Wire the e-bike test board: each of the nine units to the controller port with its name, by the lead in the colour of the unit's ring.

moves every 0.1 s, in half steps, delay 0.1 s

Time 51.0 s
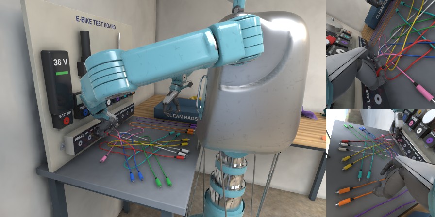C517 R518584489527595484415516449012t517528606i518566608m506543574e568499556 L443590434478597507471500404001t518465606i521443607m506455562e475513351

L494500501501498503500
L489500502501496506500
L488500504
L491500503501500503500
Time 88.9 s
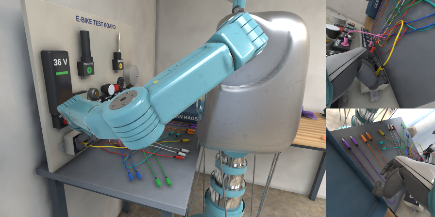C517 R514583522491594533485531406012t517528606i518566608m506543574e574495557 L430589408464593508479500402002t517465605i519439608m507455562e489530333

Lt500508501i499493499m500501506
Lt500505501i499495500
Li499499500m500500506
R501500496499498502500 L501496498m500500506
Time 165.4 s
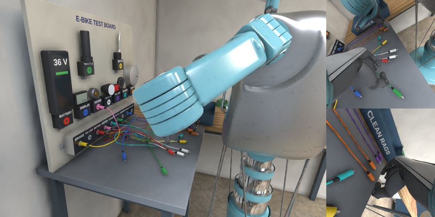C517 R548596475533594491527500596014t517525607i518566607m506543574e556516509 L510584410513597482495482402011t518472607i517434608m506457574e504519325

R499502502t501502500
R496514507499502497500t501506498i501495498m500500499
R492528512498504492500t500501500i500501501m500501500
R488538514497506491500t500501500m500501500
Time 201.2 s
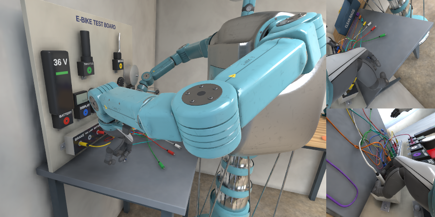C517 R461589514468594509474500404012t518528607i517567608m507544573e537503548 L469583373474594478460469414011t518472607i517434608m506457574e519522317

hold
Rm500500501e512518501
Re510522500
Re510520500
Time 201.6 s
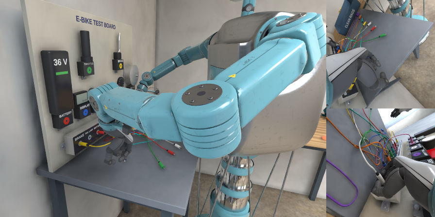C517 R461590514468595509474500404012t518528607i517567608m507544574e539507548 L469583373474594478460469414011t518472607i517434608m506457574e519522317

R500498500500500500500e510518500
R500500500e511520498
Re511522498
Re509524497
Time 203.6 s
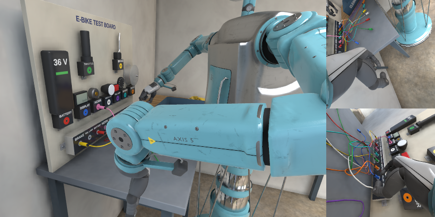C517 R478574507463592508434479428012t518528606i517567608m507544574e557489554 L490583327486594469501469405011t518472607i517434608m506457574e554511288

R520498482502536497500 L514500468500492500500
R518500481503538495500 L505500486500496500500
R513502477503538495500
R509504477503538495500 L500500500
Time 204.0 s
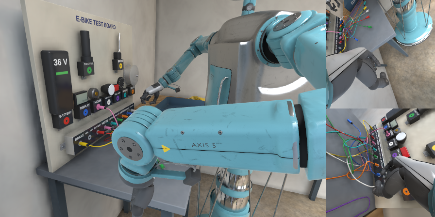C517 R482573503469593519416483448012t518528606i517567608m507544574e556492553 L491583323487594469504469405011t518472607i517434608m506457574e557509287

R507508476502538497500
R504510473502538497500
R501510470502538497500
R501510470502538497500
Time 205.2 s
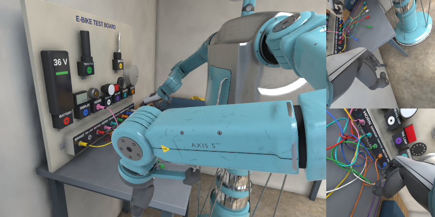C517 R488581484501594534404491527012t518528606i517567608m507544574e527530532 L491583323487594469504469405011t518472607i517434608m506457574e557509287

R507508478499520497500e433472467
R507508483499520497500e413438465
R508508481499524497500e406430450
R514512476499532497500e412442433
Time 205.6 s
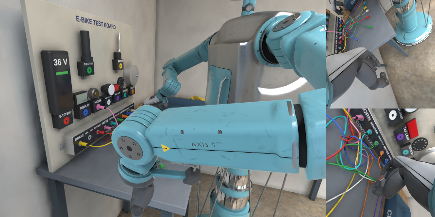C517 R491583479509594532411493545012t518528606i517567608m507544574e511521524 L492583323487594469504469405011t518472607i517434608m506457574e557509287

R517512471501538496500e430460426
R518512466501540496500e449480429
R520514463498538496500e465496438
R523516462497538498500e475506447
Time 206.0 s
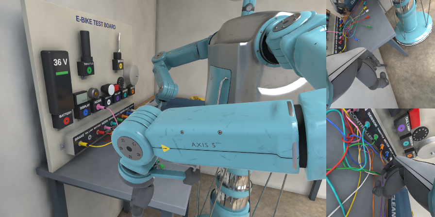C517 R494586473518594529424495565012t518528606i517567608m507544574e499515509 L491583323487594469504469405011t518472607i517434608m506457574e557509287

R523516462497538498500e484510453 L500500500
R525518464498538496500e485508454
R526518462496538495500e485500454
R526516462497538498500e485496454
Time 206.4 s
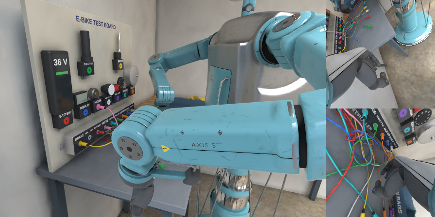C517 R500589464528594520446498584012t518528606i517567608m507544574e495517499 L492583323487594469504469405011t518472607i517434608m506457574e557509287

R524514465497536498500e486494459
R520514470497530498500e491494467
R513510480498520499500e495496479
Re497498491
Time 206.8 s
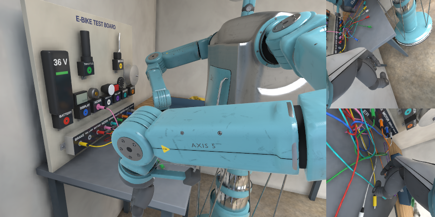C517 R504592458532594512465500594012t518528606i517567608m507544574e493516491 L491583323487594469504469405011t518472607i517434608m506457574e557509287

hold
hold
hold
B499500495
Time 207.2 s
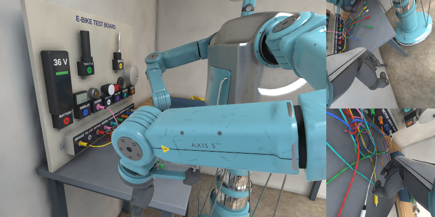C517 R505592458532594512466500594012t518528606i517567608m507544574e493516491 L491583323487594469504469405011t518472607i517434608m506457574e557509287

B497500484
B495501470
B493502456
B490502444
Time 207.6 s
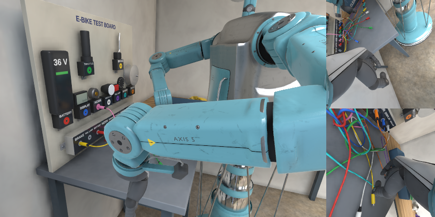C517 R512592465533594509476500597012t518528606i517567608m507544574e502516498 L484583333484594470494469405011t518472607i517434608m506457574e548509289

B489502436
B488503431
B488503430
B489502433
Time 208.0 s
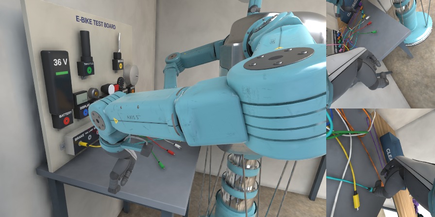C517 R526592477534594502494500600012t518528606i517567608m507544574e525516513 L475583352479594474476469408011t518472607i517434608m506457574e527509299

B490502439
B491502448
B493502460
B495501475
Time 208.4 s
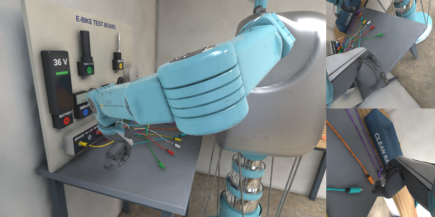C517 R541592485534594497511500599012t518528606i517567608m507544574e545516520 L469583370475594477462469413011t518472607i517434608m506457574e512509309

B498500489
hold
hold
hold
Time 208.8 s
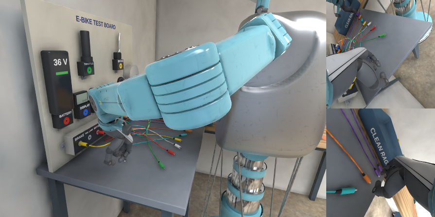C517 R542592486534594496513500599012t518528606i517567608m507544574e548516521 L469583372474594478460469414011t518472607i517434608m506457574e510509310

hold
hold
hold
R497512501498502492500e491494492
R494524501496504481500e483496479
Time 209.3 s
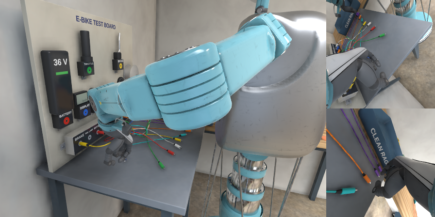C517 R542593486536593495513500599012t518528606i517567608m507544574e547515520 L469583372474594478460469414011t518472607i517434608m506457574e510509310

R489530502496506473500e485508473
R489534502496506471500e489522471
R492540502495506472500
R492542502496504478500
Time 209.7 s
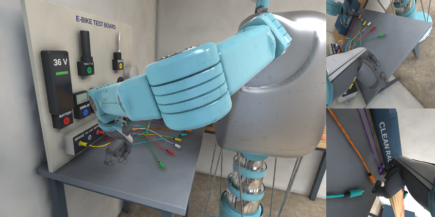C517 R541601486556582490518500598012t518528606i517567608m507544574e544519514 L469583372474594478460469414011t518472607i517434608m506457574e510509310

R494536501496502488500
R497526501
R500514500500500500500
hold
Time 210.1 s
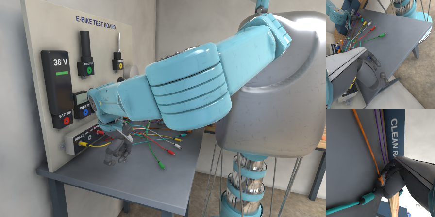C517 R540605486559580489518500598012t518528606i517567608m507544574e544523510 L469583372474594478460469414011t518472607i517434608m506457574e510509310

Ri500499500
Rt500502500i500497500
Rt500504500i501495500
hold
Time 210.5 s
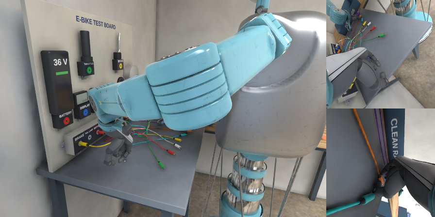C517 R540605486559580489518500598010t517530606i517565607m507544574e544523510 L469583372474594478460469414011t518472607i517434608m506457574e510509310

Ri500495500
Ri500495500
Rt500502501
Ri500496501
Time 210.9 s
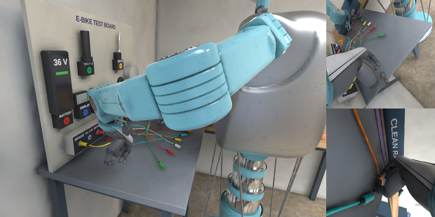C517 R540605486559580489518500598005t517533606i518561607m507544574e544523510 L469583372474594478460469414011t518472607i517434608m506457574e510509310

Rt500503501i500496501
Rt501503500i501496500
Rt501499500i500499500
Rt502507496i502492496m500500498
Rt502516490i503484490m500500497
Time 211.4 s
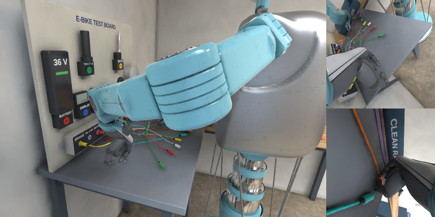C517 R540605486559580489518500598002t517534606i518559608m507544574e544523510 L469583372474594478460469414011t518472607i517434608m506457574e510509310

R501502498t503522486i504479486m500500497
R500496500m500500497
R498486499t503522485i504478485m500500497
R500472500500496500500t503521486i504480486m500500497
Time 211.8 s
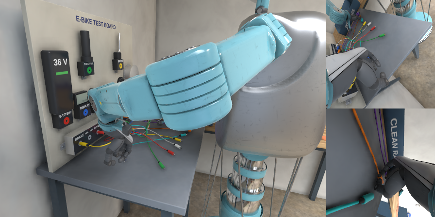C517 R540605486559580489518500598001t517535606i519558608m507544570e544523511 L469583372474594478460469414011t518472607i517434608m506457574e510509310

R499464502500492500500t503518489i503483489m500500497
R499466504500480500500t502514492i503486492m500500497
R500474507501468498500t501510494i502489494m500500497
R499480509501462498500m500500497
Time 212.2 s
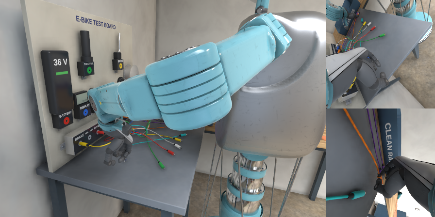C517 R540598487560580495508500600001t518535607i518558608m507544567e543518513 L469583372474594478460469414011t518472607i517434608m506457574e510509310

R499486509501462498500m500500497
R498488511500462500500e491478496
R499488509498462499500e489476498
R499488509500462500500m500501499
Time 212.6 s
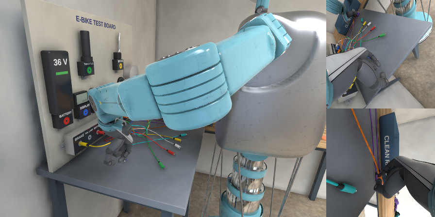C517 R540594490559580515476500597001t518535607i518558608m507544563e541514512 L469583372474594478460469414011t518472607i517434608m506457574e510509310

R499488509501462498500
R495486511501462498500
R491484513500460500500
R488482514500460500500
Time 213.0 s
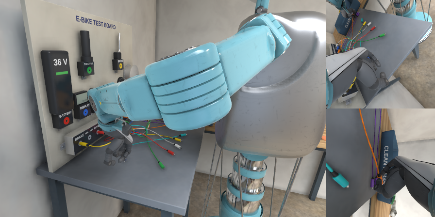C517 R539592493554579529453500588002t518535607i518558608m507545563e540509512 L469583372474594478460469414011t518472607i517434608m506457574e510509310

R488480514500462500500
R485478514500462500500e495462504
R483476518500462500500
R480474518501462498500
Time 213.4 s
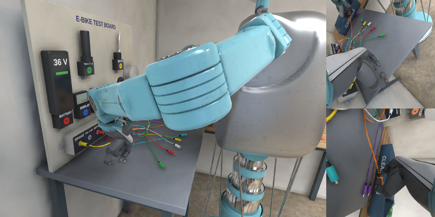C517 R535587497541579545427500568002t518535607i518558608m507545563e539502514 L469583372474594478460469414011t518472607i517434608m506457574e510509310

R478474519501462498500e508472520
R473472518500462500500e514474529
R472472520500462500500
R469472520500462500500
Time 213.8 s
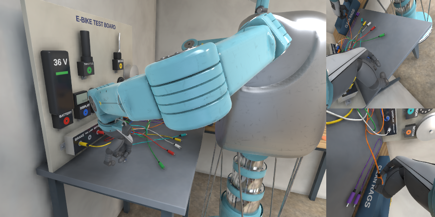C517 R530582501529579554412500548002t518535607i518558608m507545563e541495519 L469583372474594478460469414011t518472607i517434608m506457574e510509310

R467470521502462501500
R464470521500462500500e529462536
R462472520500462500500e541478550
R462472520499462502500t500512493i503488493e551486556
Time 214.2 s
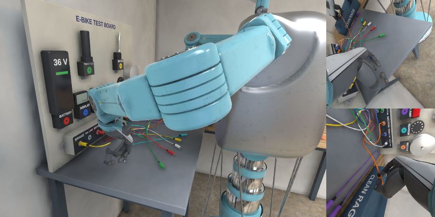C517 R522575505513579560402500521002t518535607i518558608m507545563e547487526 L469583372474594478460469414011t518472607i517434608m506457574e510509310

R459472521499462502500t500514491i503486491e557486558
R458472520500460500500t501516490i502484490e563490557
R458474520500460500500t503517490i499483488e564496551
R458476520500462500500t505519489i503481486e557486541
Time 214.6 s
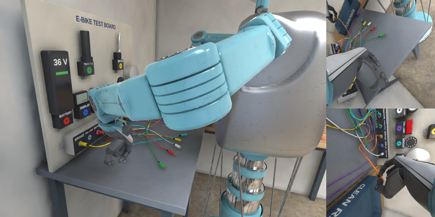C517 R511569510493579561401500489000t516536605i519557608m507545563e559485538 L469583372474594478460469414011t518472607i517434608m506457574e510509310

R458478520500462500500t505521487i505479484e547474530
R456478519500462500500e538468519
R456478519500462500500e538470519
R457480517500460500500e532474514
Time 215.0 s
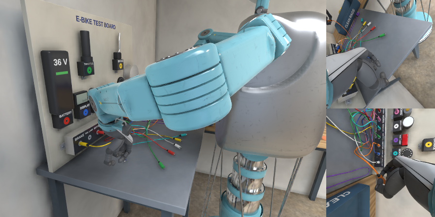C517 R501564514476578557408500462000t516536605i518557608m507545563e568479542 L469583372474594478460469414011t518472607i517434608m506457574e510509310

R457484517500460500500e528480512
R457484517499462502500e522482507
R461488515497462501500
R461488515498462499500
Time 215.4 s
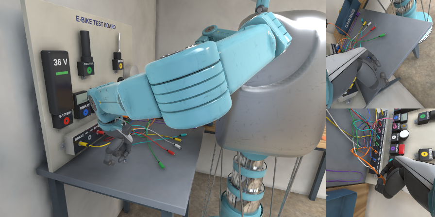C517 R492561517461578548422500437000t516536605i518557608m507545563e573475544 L469583372474594478460469414011t518472607i517434608m506457574e510509310

R459490514500460500500t504518489i505481485
R461490512500460500500t504520488i505479484
R462492513498462499500
R462492513498462499500
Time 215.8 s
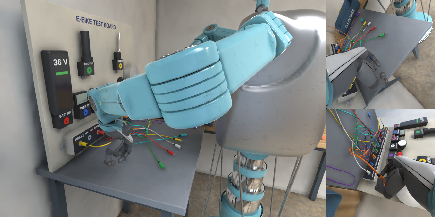C517 R484559519450578537441500420000t516536605i518557608m507545563e572474543 L469583372474594478460469414011t518472607i517434608m506457574e510509310

R459498511498462499500
R452504511497464493500
R446512512495468487500e443538473
R448518508494478484500
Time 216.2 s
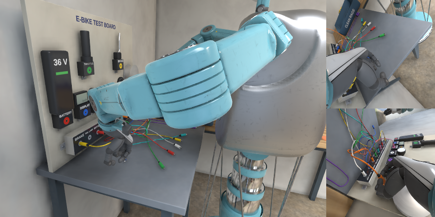C517 R472559522446582519467500406000t516536605i519557608m507545563e563479539 L469583372474594478460469414011t518472607i517434608m506457574e510509310

R459524506495490482500
R476512500495498489500t505519489i505480485
Rt504517491i504482486
Rt504514493i504484488
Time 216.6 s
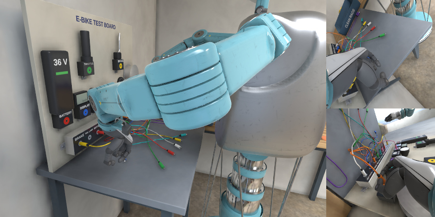C517 R467563522452587514471500404000t517536605i518557608m507545563e555484534 L468583372474594478460469414011t518472607i517434608m506457574e510509310

Rt503510495i503487491m500501499
R499500502t502508497i502490493
R496504502502504501500t502508497e504510505
R493508503502506504500
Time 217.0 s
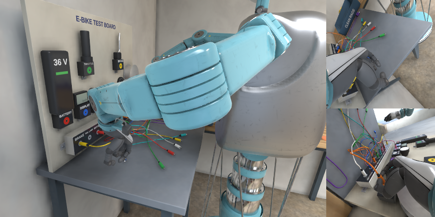C517 R467563522452587515471500404001t518535606i518557608m507546562e556485535 L469583372474594478460469414011t518472607i517434608m506457574e510509310

R492510504502506504500
R491508503502506504500
R490504500501504503500e502512501
R492502502e499516502
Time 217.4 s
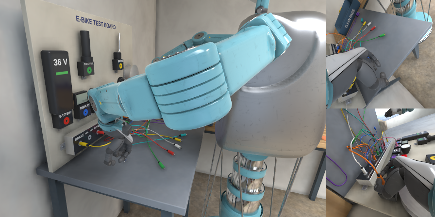C517 R465565523451585518467500406002t518535606i518557607m507546562e556487535 L469583372474594478460469414011t518472607i517434608m506457574e510509310

R492500504e498512499
R493500503e496512499
R493496503e498504499
R495492504t500511495i502489493m500499501
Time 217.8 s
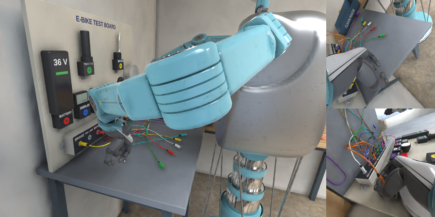C517 R464565523450585518466500406002t519535606i519557607m507546562e555489535 L469583372474594478460469414011t518472607i517434608m506457574e510509310

R495488504t500513493i503487491
R495488504t500516492i503485490
R495488504t501518490i504483488
R494490505t501520489i504482486
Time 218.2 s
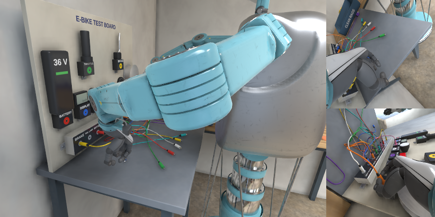C517 R463563524450585518466500406000t519535606i519557607m507545563e556488535 L469583372474594478460469414011t518472607i517434608m506457574e510509310

Rt501521487i504480484
hold
R494498501
Rt501520488
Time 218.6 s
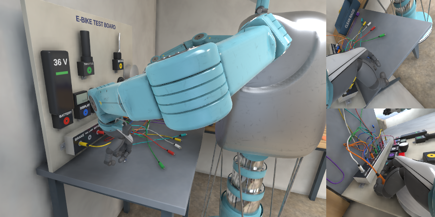C517 R463562524450585518466500406000t519536605i519557607m507545563e556488535 L469583372474594478460469414011t518472607i517434608m506457574e510509310

hold
hold
hold
R499500502
R501500503
